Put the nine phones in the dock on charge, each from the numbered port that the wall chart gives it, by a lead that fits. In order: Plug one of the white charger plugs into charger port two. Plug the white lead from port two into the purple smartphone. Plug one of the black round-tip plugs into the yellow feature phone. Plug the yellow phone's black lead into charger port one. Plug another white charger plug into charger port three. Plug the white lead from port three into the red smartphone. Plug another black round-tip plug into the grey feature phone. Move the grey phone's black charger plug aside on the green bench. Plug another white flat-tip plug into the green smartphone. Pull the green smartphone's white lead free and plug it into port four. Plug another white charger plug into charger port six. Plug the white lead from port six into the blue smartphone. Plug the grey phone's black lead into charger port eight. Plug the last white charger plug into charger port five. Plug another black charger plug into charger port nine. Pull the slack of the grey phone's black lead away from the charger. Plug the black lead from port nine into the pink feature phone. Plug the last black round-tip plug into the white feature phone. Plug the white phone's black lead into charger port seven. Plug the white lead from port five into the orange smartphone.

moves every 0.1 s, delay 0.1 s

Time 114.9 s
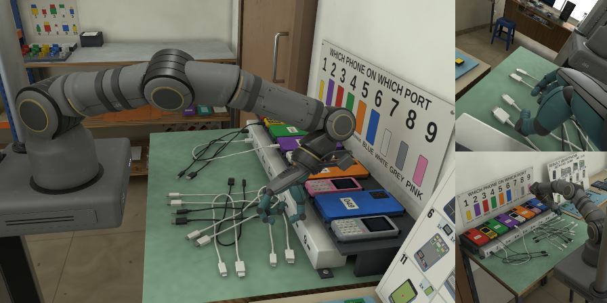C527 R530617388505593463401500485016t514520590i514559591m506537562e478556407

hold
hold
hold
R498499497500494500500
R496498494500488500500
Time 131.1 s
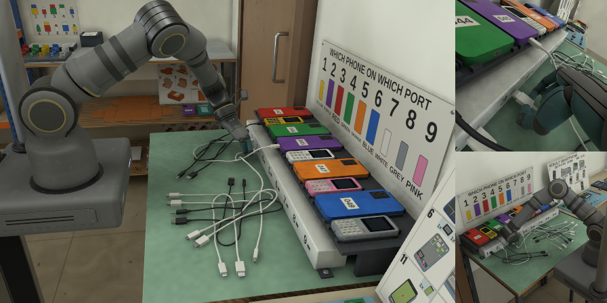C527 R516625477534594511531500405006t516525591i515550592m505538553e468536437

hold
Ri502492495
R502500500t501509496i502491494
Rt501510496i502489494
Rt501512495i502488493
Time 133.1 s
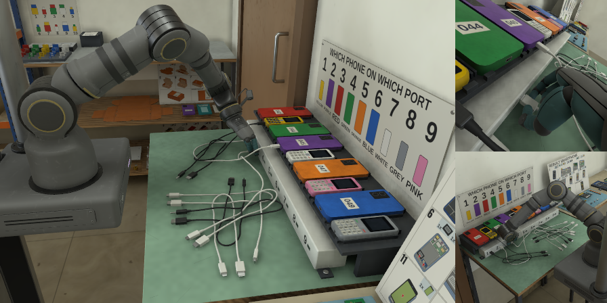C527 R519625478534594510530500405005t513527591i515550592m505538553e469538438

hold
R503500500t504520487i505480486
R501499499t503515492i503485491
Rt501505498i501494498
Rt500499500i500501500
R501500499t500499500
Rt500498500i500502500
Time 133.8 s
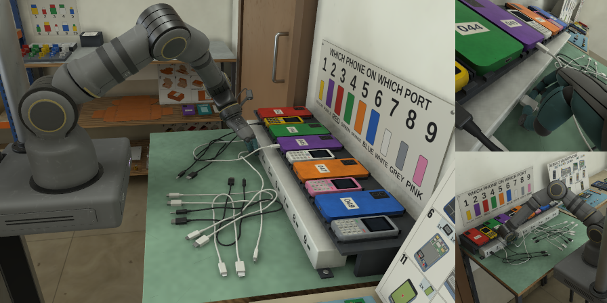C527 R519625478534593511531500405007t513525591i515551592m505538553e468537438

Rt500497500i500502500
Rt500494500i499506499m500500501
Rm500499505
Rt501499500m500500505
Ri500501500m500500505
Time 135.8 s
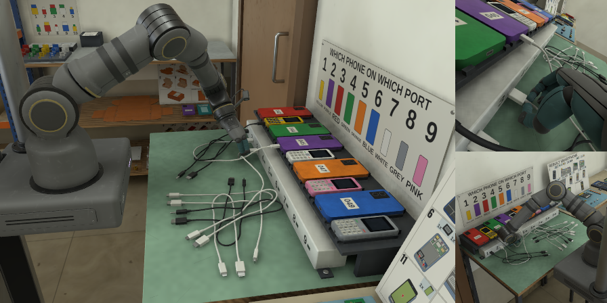C527 R514625477537593507518500402000t515529591i516544592m505537562e468538439

R507499501t500502499i500497498
R508499500t501507496i502492495m500500498
R509499499t502510493i503488492m500500497
R509499500t502511494i503488492
R509499501m500500497
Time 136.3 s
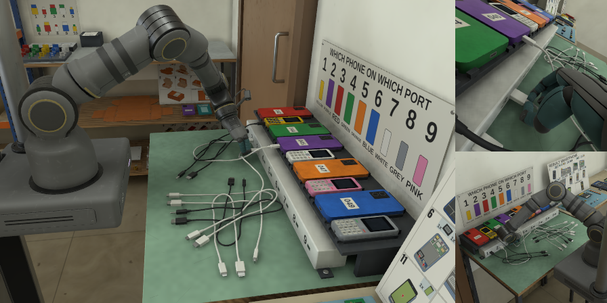C527 R515625477536593507518500402000t514532590i516544591m506537560e468538440

R508499501
R505499500m500500497
R501499500
R499500499
R498500499m500500498
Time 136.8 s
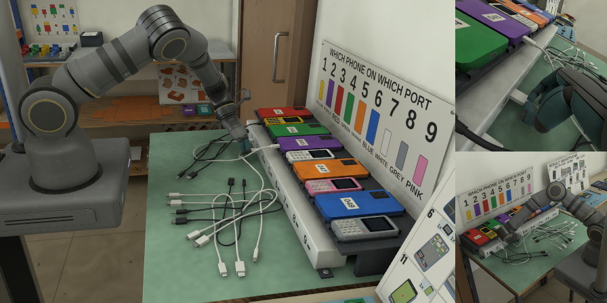C527 R515625478537593507518500402000t515532590i516543591m506537556e468538440

R498500499
Rt501509495i502490494m500500498
Rt501505497i502493496m500500498
Rt501507497i502492496
Rt501508496i502491495m500501498
Rt501509495i502490494
Rt501508496i502493495m500501500
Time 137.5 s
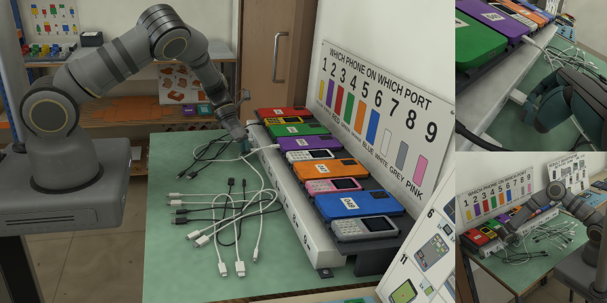C527 R515625477537593507518500402000t515531590i516543592m506538552e468538439

Rt500500499i500502498m500499504
Rt499492501i498512500m500499508
Rt499489501i498515500m500499505
Rt499489502i498513501
Rt500495500m499500504
Ri500502500
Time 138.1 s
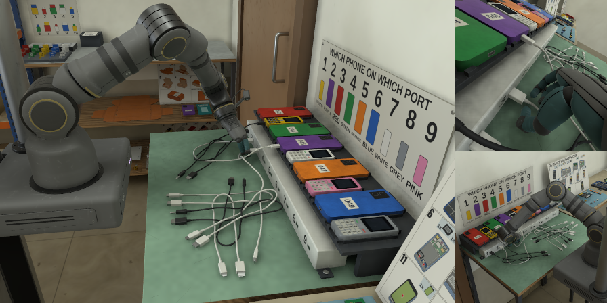C527 R515625477537593507519500402015t514520591i514558592m506537559e468538440

hold
Rm500500501
hold
R497493499
R491481498
R483467495500502500500
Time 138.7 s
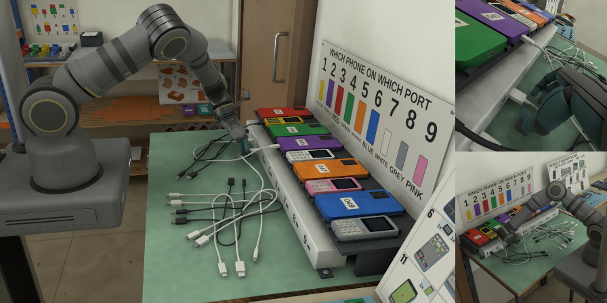C527 R514624477537593507518500402015t514520591i514559592m505536563e467536439

R474455493500504500500
R473455486500509500500
R480465476500515500500e486478483
R490479468500520501500t500501499i500499499
R498490463500523501500t500505498i500495498m500500498
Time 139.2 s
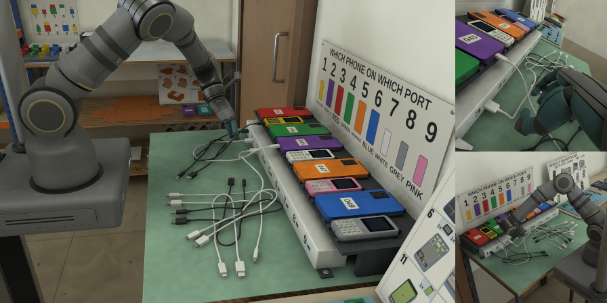C527 R505609472538592504508501400015t514520591i514559592m505536563e461526433

R502496462500524501500t500502500i500498500m500500499
R504498462499525500500t501505499i501495499m500500498
R505499462499525500500t500499501i500501501m500500501
R505500462499525500500t500501500i500497500m500500501
R505500461500524500500t500498501i500502501
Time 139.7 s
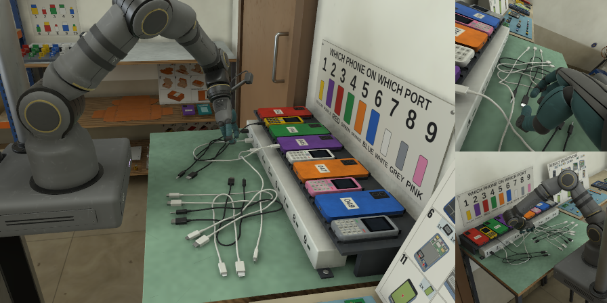C527 R506607458537593492477500403009t515524590i515555591m505536561e461525429

R505500461500524500500
R505500462500524500500
R505500462500525501500
R506502462500525501500
R507504461500525500500
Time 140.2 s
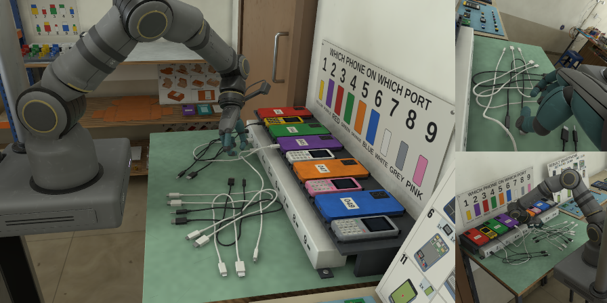C527 R508608441531593479443500418012t515522591i515557592m505536562e463526422

R507506461500524500500
R507508461500524500500
R508508461500524500500
R508508460500524500500
R507509461500524500500
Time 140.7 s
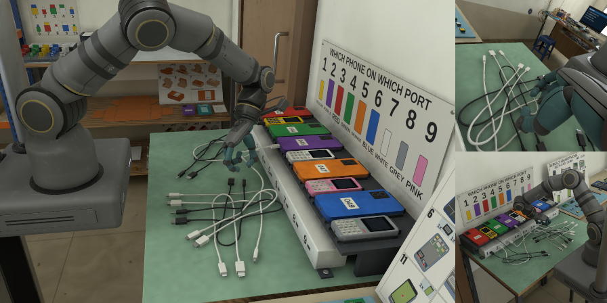C527 R511610425521593470418500443012t515522591i515557592m505536562e466530416

R507509461500524500500
R507509461500524500500
R508509461500524500500
R508508460500524500500
R508508460500525500500
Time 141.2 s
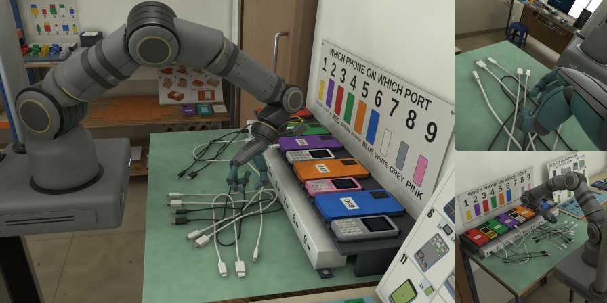C527 R514614409510593464404500474012t515522591i515557592m505536562e470536409

R507508461500524500500
R507509460499524500500
R507509463499523500500
R506508465500522500500
R505506473500517500500
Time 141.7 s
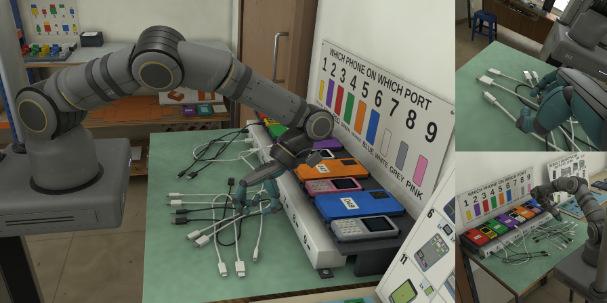C527 R516618393497593463400500508012t515522591i515557592m505536562e473546403

R503503483
hold
R500500498
hold
hold
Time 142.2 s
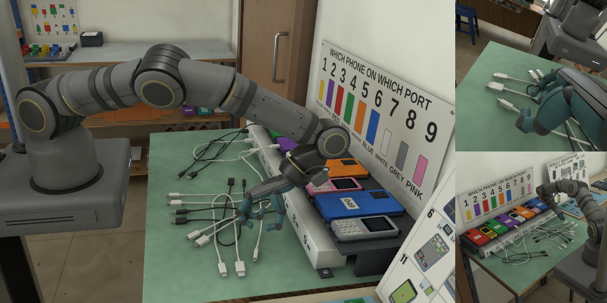C527 R517619387493593463402500519012t515522591i515557592m505536562e474549401

R499505494500499499500t500505500i500495500
R498510488500497499500
R496514483500496499500i500495500
R495514483500496499500i500496500
R496513486t500501500
R498511491500498499500t500501500
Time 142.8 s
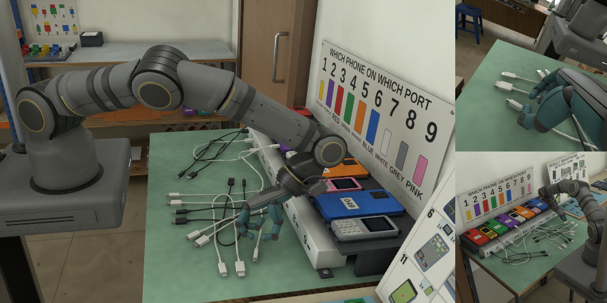C527 R516623382495593463401501516004t515527591i515551592m505536562e474549399

R499511496t500499499i500498499
R500509498t500503498i501495498m500500499
R502506499t500500499i500499500m500500501
R505503499t500501501i500502501m500500501
R507501499t500500501
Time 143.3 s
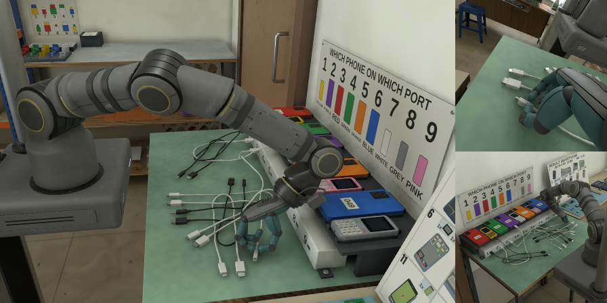C527 R516627381496593463401502514001t515529589i515548591m505536562e474551398

R508501499
R507501499
R507502499i499501501
R505504499
R504506499
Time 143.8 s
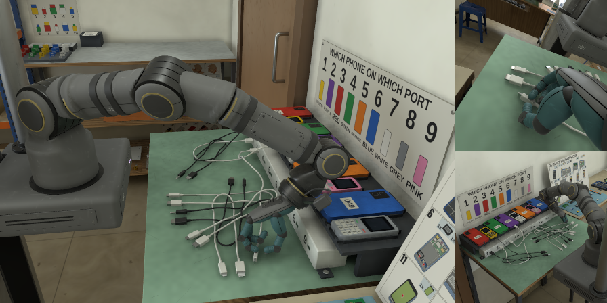C527 R519627380496593463401502514002t515529590i515550591m505536563e475554399

R501507500
R499508500
hold
hold
R501506500i499503504
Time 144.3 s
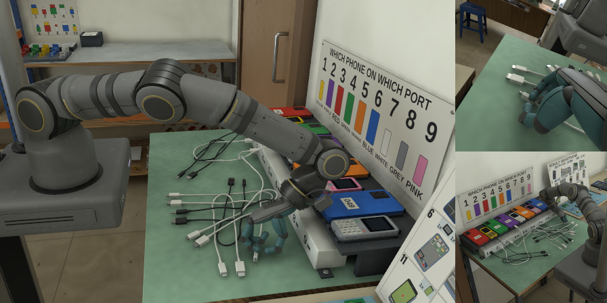C527 R519627380496593463401501514001t515529590i516548589m505536563e475555399

Ri498504505
hold
Ri498505506
R501505500500500500500
R501503499500500501500i498506506
R499502499
R497501500500500501500i498506505
R495501500i498506505
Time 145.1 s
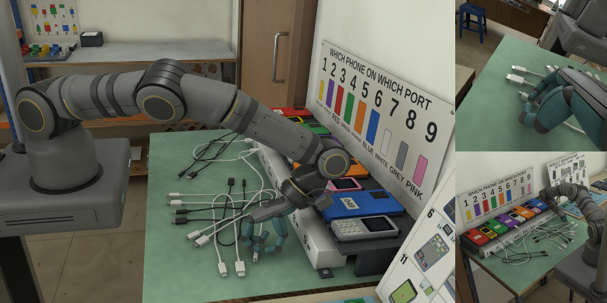C527 R519627380495593463401501514001t515529590i515548592m505536563e475554399

R494502500i498507504
R494502501
R493503501i498507503
R493504501i498507503
R493505501i498507503
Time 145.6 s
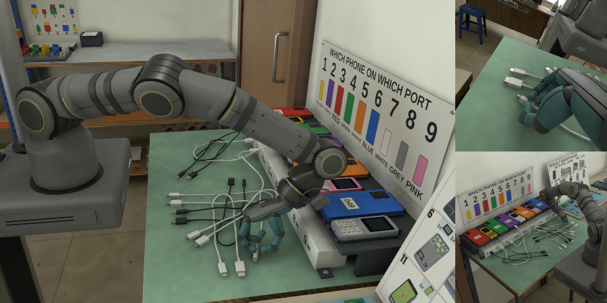C527 R516626381495593463401500514001t515529590i515549592m505536563e474551398

R493506501
R494505501i500499499
R495503501i501495497
Ri501495497
R498502500
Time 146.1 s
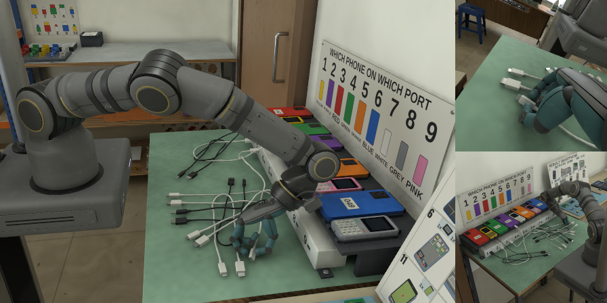C527 R514629381495593463401500514003t515529590i515552593m505536563e473550398

R499501500
hold
hold
hold
hold
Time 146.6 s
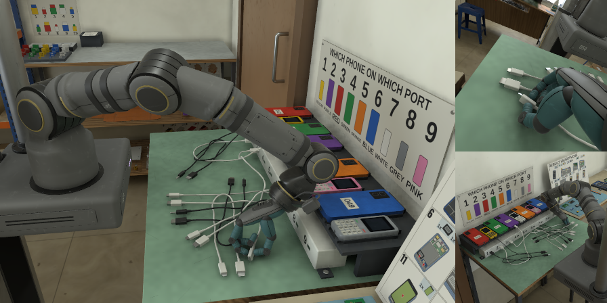C527 R514629381495593463401500514002t515529590i515551592m505536563e473550397

hold
hold
R500500501
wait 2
R500500500
hold
Rt500495500i500504499
R498499500t499492500i499507499
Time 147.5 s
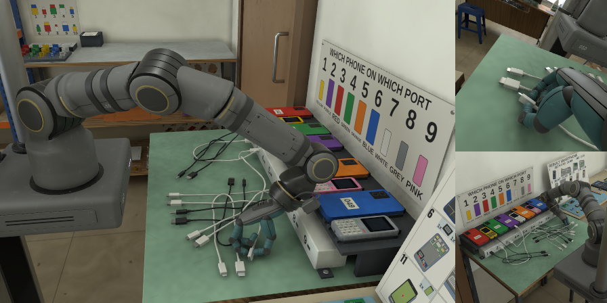C527 R514629381495593463401500514003t515528590i515551592m505536563e473550398

R497498500
R495497500t500496500
R494497500
R493497501
R493497501
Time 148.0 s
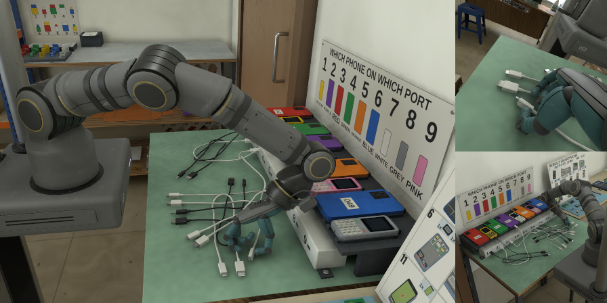C527 R512628381495593463401500514013t514521590i514558591m505536563e472548397

R494497501
R495498501
R496500501
R497501501
R497502501
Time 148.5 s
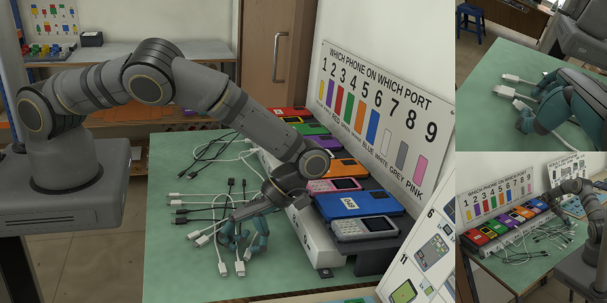C527 R510628382495593463401500514013t514521590i514558591m505536563e471546397

R498502500
R499502500
hold
Rt499500501
hold
Rt499499501
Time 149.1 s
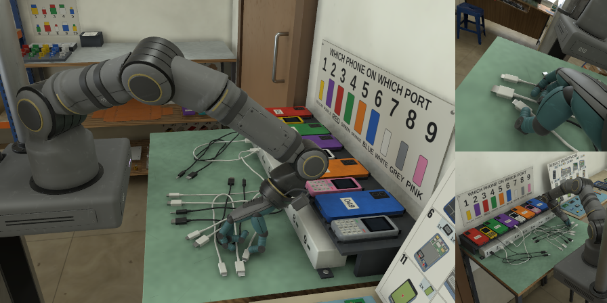C527 R509628382495593463401501514013t515521590i514558591m505536563e471545396

Rt499500501i500499500
R501501501500502502500t499501500
R502501502501504503500t500505499i501495498m500500498
R504501502501506503500t500509498i501492497m500500497
R505501501501506502500t501510497i502491496
R505500499500506501500t500507498i501494498m500500497
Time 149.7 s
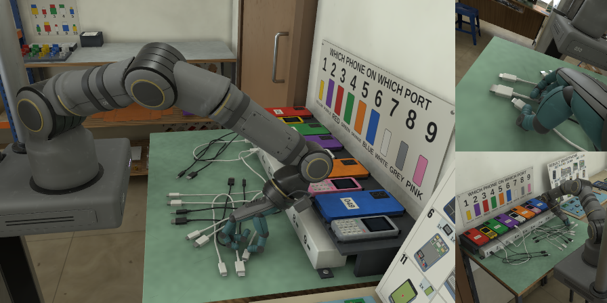C527 R510628383491593464402498520002t515529588i516550588m505536560e473548397

R505500499500506501500t501506498i501495499m500500497
R504500499500505501500t500505499i500496500
Rt499495503i499503504m500500504
R503501499t499495504m500500503
R504500499499500498500
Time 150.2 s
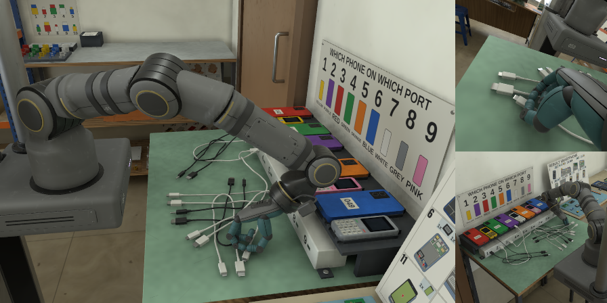C527 R511628382487593465403497526000t515531589i515548591m505536560e474552397

R506501498t500497502m500500502
R508502498
R509502497500500499500t499497502
R510502497t500499500m500501501
R510502497
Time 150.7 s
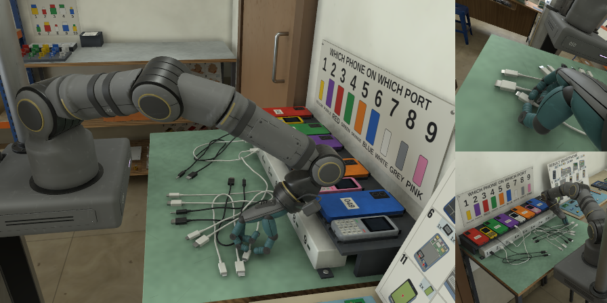C527 R514628382489593464403499526002t515528591i515550591m505536562e475554398

R509502497t500501500i499500502
R508502498
hold
R504503499
hold
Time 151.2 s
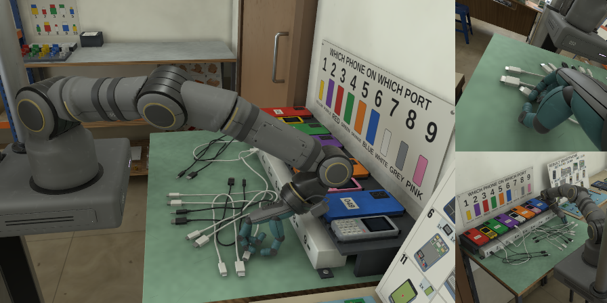C527 R517628381489593464403499526002t515529591i515550592m505537562e476558399

hold
Ri500501500
hold
hold
hold
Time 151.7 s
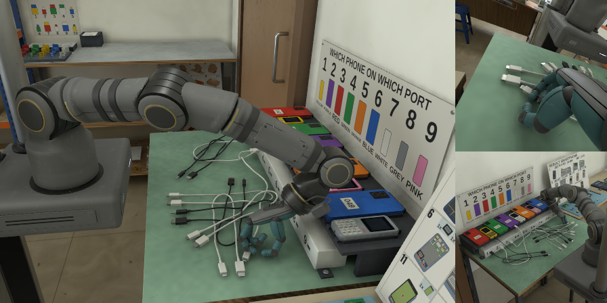C527 R517628381489593464403499526002t515529591i515550592m505537563e476558399

R497500501
R494500501500501500500
R491500502500502500500
R490500503
R489500503500502500500
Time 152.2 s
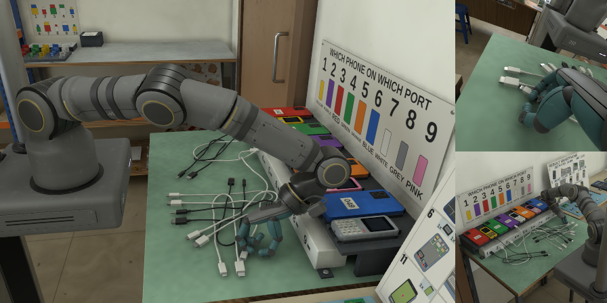C527 R515628381489593464404499527001t515529591i515549591m505537563e475555398

R490500502500502500500i499502501
R492501501
R495501501
R497501501
hold
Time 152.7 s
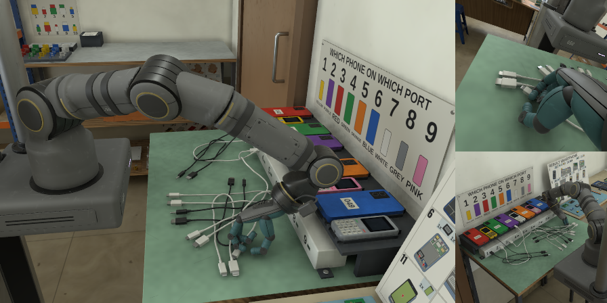C527 R512628382488593464404499529002t515529591i515550591m505537563e474552396

R499501500
hold
hold
hold
R500497500i499502502
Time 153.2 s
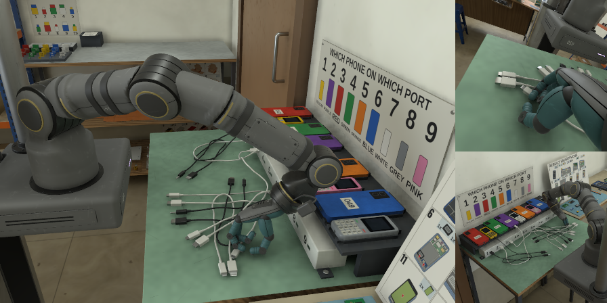C527 R512628382488593464404499529001t515529591i515549591m505537563e474552396

R500493500
R499490500
R499488502t500497500i500503500
R498486506500501499500t499493500i499506499
R497484511
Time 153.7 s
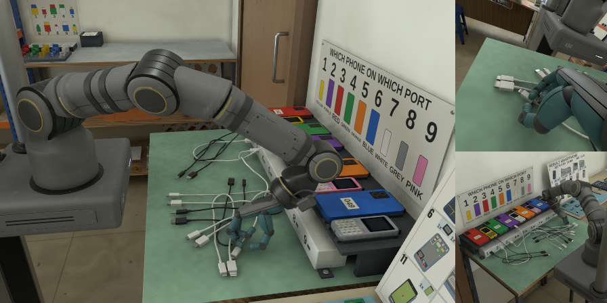C527 R511625383488593464404499529006t515526591i515554593m505537563e473549396

R495482516i500503499
R494482518t500498500
R495487514
R497492508
R499497503
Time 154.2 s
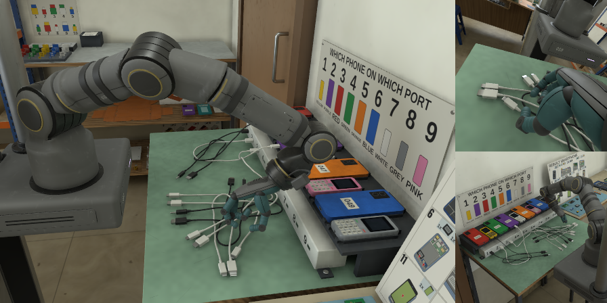C527 R510619388489593464404500529012t514522591i515557592m505537563e471543398

hold
hold
hold
R503501498500501500500t499494500i499505500
R506502496500502500500t499489501i498511500
R508502494500503500500t499487503i498515504
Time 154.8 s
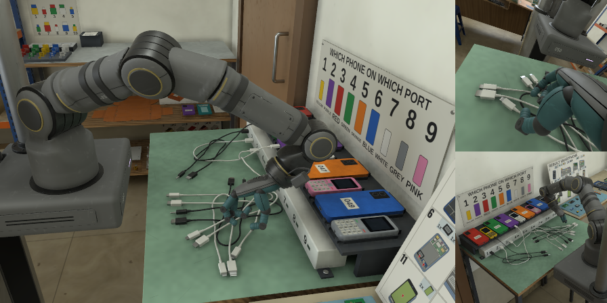C527 R510619388488593465405500530020t513517591i514562592m505537563e471544398

R509502493500503500500t499485509i499517510
R509503493500503499500t500485512i500512512
R509503493499503499500
R509503494499503500500t500495504i500502503
R509502494500503500500
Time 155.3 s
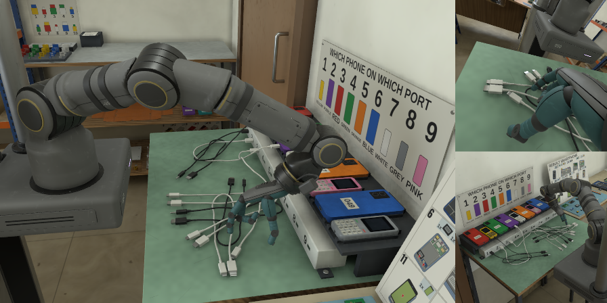C527 R514620386487593465406500535048t513498604i513580605m505537563e473549398

Ri500501500
hold
R501500499
hold
hold
R499506498
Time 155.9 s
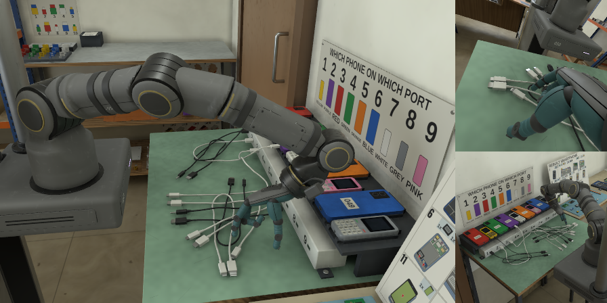C527 R515621385486593465407500536048t513498604i512581605m505537563e474552398

R498511496
R497514496
R498513497
R500510496
R502506494
